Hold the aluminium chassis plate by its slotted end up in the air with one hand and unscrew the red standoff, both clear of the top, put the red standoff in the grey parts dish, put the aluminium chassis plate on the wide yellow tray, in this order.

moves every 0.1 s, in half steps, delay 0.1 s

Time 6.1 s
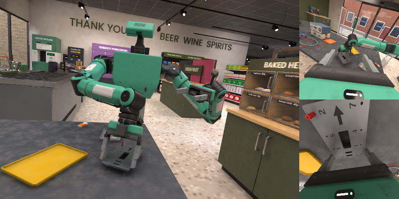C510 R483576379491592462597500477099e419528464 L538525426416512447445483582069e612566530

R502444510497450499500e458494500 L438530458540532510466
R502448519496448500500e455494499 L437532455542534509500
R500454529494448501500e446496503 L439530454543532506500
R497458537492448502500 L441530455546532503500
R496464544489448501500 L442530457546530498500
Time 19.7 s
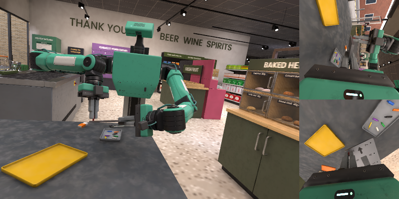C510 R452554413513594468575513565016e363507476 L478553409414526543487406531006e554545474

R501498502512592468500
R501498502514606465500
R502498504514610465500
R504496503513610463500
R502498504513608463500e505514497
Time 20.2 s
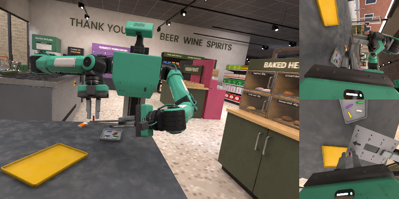C510 R452554412513594468593478472020e364512476 L478553409414526543487406531006e554544474

R501498502513608463500
R501496502513610463500
R501498502515610462500
R501500502513608463500
R501498502513608463500
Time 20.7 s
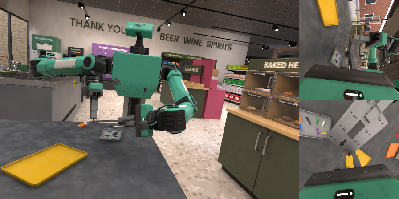C510 R452554412513594468522466409020e365517477 L478553409414526543487406531006e554545474

R502498504513610463500
R501498502513610463500
R501498502514608465500
R501498502514608465500
R502498504513610463500
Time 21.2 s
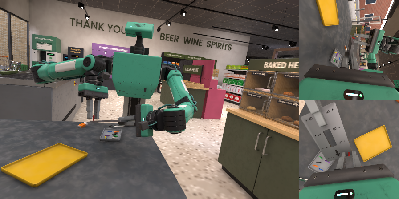C510 R451554412513594468424489436020e367524477 L478553409414526543487406531006e554545474

R502498504513610463500
R501498502513610463500
R503498501513610463500
R501498502513608463500
R502498504515608462500
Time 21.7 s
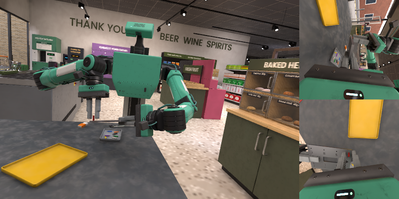C510 R452554412513594467410525535020e370533477 L478553409414526543487406531006e554545474

R502498504516608464500
R501498502514610465500
R503498501514610465500
R501498502513610463500
R501498502512602465480
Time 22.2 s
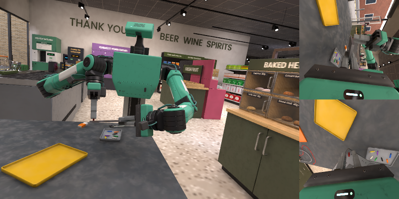C510 R452554412513594468496533594020e375542478 L478553409414526543487406531006e554545474

R502498504508562479500
R501498502504520494500
hold
R501498502499492503500
R502498504492454517500
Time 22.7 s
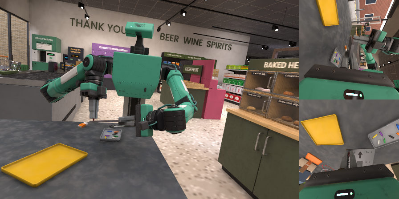C510 R452554412513594468535526590005e377545478 L478553409414526543487406531006e554545474

R499498503488412530500
R499496503486392535500
R499498503485390538500
R501498502485390538500
R501498502485390538500
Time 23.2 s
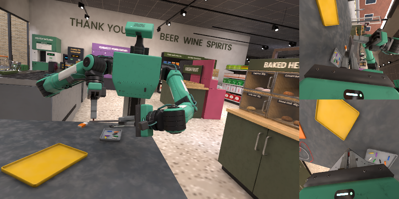C510 R452554412513594467447534578005e371535477 L478553409414526543487406531006e554545474

R501498502485390538500
R499498503487388537500
R499498503487390537500
R501498502485390538500
R501498502485388538500
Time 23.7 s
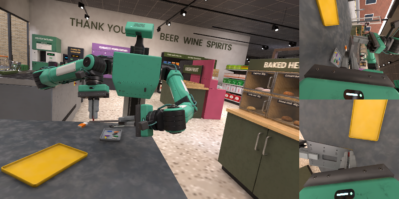C510 R452554413513594468401508485005e368527477 L478553409414526543487406531006e554545474

R501498502485390538500
R499496503485390538500
R500496504487390537500
R499496503487390537500
R501498502485390538500
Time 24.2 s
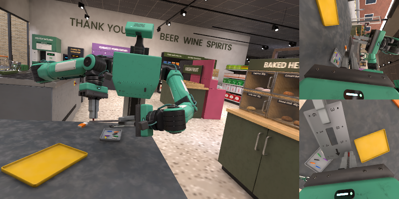C510 R452554413513594468467473409005e365519476 L478553409414526543488406531006e554545474

R501498502485388538500
R501498502487388537500
R499498503487390537500
R499498503485390538500
R499498503485390538500
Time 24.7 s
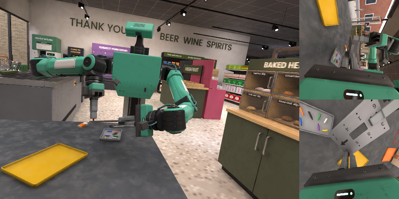C510 R452554412513594468571468437005e364513476 L478553409414526543487406531006e554545474

R501498502485390538500
R501498502485390538500
R499498503485390538500
R499498503486390540500
R499498503487398537500
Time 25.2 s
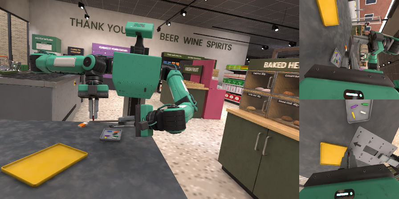C510 R452554413514594467593499536005e363508477 L478553409414526543487406531006e554545474

R501498502491436522500
R501498502497478508500
R499498503
hold
R499498503500502500515
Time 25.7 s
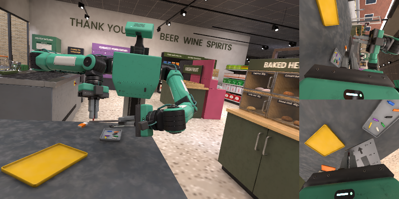C510 R452554412513594468572514568005e363507476 L478553409414526543487406531006e554545474

R499498503501508497500
R499498503502520495500
R502498504507556481500
R504498503512592470500e504512498
R503498501514606465500
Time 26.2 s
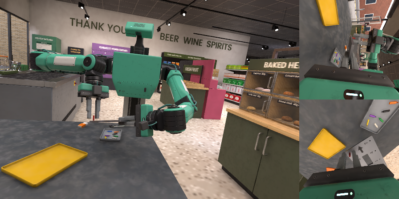C510 R451554413513594468590503543020e364508476 L478553409414526543487406531006e554545474

R501498502513608463500
R502498504513610463500
R501496502513610463500
R501498502515608462500
R501498502515610462500
